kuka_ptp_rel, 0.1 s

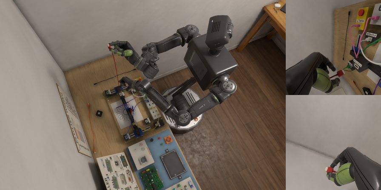R joints 91 -4 -49 69 -51 -100 149, 608 -115 656, 88 -20 42, -22 -97 0, 5, tips 16 31 125, 16 59 126, 7 45 65, -10 42 58, -22 41 53. L joints 77 11 -73 81 60 -51 -51, 598 -107 198, 75 -6 -66, 20 97 13, 11, tips 15 -28 124, 16 -65 125, 6 -44 74, -10 -40 66, -22 -39 59. Torso joints 458. Base. Camera 728 442 1424, -18 -34 -92, -91 41 3

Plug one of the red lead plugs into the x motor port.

R: PTP_REL {A1 0.09, A2 -0.03, A3 0.04, A4 -0.09, A5 0.03, A6 0.04, A7 -0.02}
R: GRIP(0.0)
L: PTP_REL {A1 0.39, A2 -0.43, A3 -0.20, A4 -1.06, A5 0.85, A6 -0.07, A7 -0.96}
L: GRIP(12.9)
